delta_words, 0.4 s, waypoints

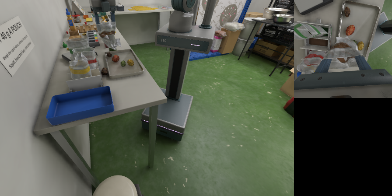R -209 183 762, -4 100 5, 84 1 53, 66. Base. Camera 1236, 0 66 75, 100 0 0

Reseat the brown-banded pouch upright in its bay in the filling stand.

R right 2 down 6 away 6 tipaway 1 ccw 17 tipleft 5 open 2 B500500500
